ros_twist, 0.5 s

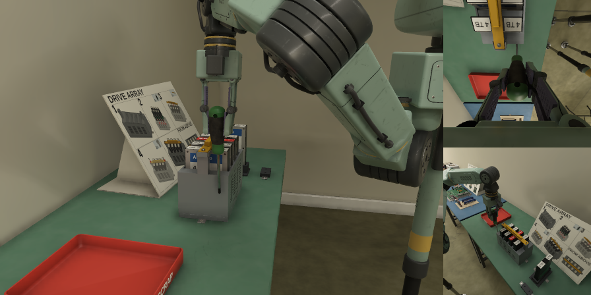R 557 -27 231, 0 12 -99, -100 0 0, 31. Base. Camera 406 682 385, 19 -95 -27, -98 -20 1

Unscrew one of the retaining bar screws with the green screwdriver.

twist: {linear: {x: 0.001, y: -0.044, z: 0.004}, angular: {x: -0.20, y: 0.00, z: 0.00}}
gripper: {position: 0.001}
cmd_vel: {linear: {x: 0.000, y: 0.000}, angular: {z: 0.000}}
